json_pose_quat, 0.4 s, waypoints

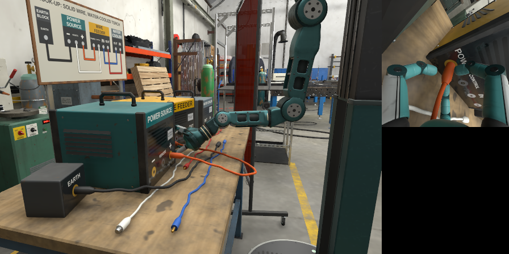R 577 56 45, 89 -27 -36, -7 -88 47, 38, tips 0 -27 136, 24 14 136, -23 13 136. Base. Camera 233 1003 344, 26 -94 -22, -96 -27 -1
{"arm": {"position": [0.577, 0.056, 0.045], "rotation": [0.224, 0.820, 0.096, 0.518], "gripper": 0.038, "thumb": [0.000, -0.027, 0.136], "index": [0.024, 0.014, 0.136], "middle": [-0.023, 0.013, 0.136]}, "base": [0.000, 0.000, 0.000]}

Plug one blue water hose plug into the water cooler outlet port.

{"arm": {"position": [0.572, 0.058, 0.051], "gripper": 0.034, "thumb": [0.000, -0.024, 0.136], "index": [0.020, 0.012, 0.135], "middle": [-0.020, 0.011, 0.135]}}
